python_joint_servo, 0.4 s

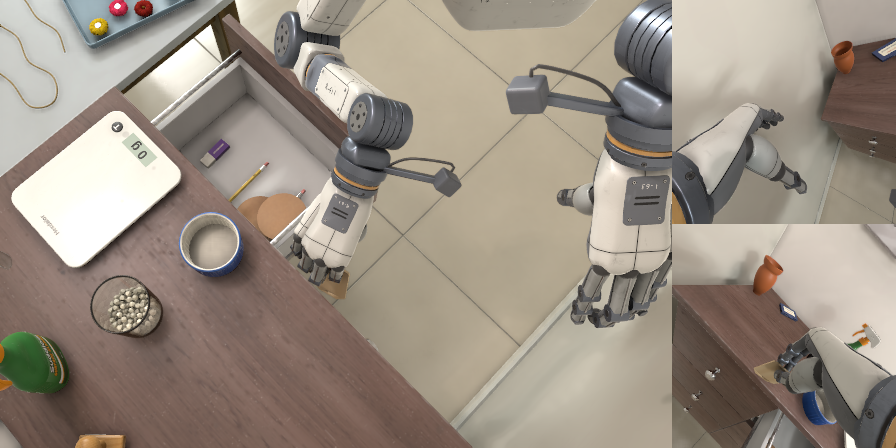R joints 1 25 -4 133 -7 -92 41, 420 -277 320, 20 -12 -97, 85 -48 23, 0, tips 16 39 124, 22 53 126, 5 53 124, -12 50 122, -28 50 109. L joints 109 10 -78 87 -108 97 -106, 473 -44 562, 0 0 -100, -100 0 0, 96, tips 15 12 123, 21 -106 124, 4 -106 125, -13 -107 122, -28 -104 102. Torso joints 630. Camera 610 -287 1155, -29 2 -96, 5 100 0
right.servo_j([0.012, 0.444, -0.075, 2.318, -0.123, -1.599, 0.708])
right.gripper.move(0.000)
right.move_thumb(0.016, 0.039, 0.124)
right.move_index(0.022, 0.053, 0.126)
right.move_middle(0.005, 0.053, 0.124)
right.move_ring(-0.012, 0.050, 0.122)
right.move_little(-0.028, 0.050, 0.109)
left.servo_j([1.909, 0.179, -1.363, 1.520, -1.884, 1.700, -1.852])
left.gripper.move(0.096)
left.move_thumb(0.015, 0.012, 0.123)
left.move_index(0.021, -0.106, 0.124)
left.move_middle(0.004, -0.106, 0.125)
left.move_ring(-0.013, -0.107, 0.122)
left.move_little(-0.028, -0.104, 0.102)
torso.move(0.630)

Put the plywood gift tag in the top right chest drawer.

right.servo_j([0.070, 0.514, 0.059, 2.268, 0.239, -1.674, 0.507])
right.gripper.move(0.001)
right.move_thumb(0.016, 0.052, 0.119)
right.move_index(0.020, 0.041, 0.121)
right.move_middle(0.005, 0.051, 0.124)
right.move_ring(-0.012, 0.046, 0.120)
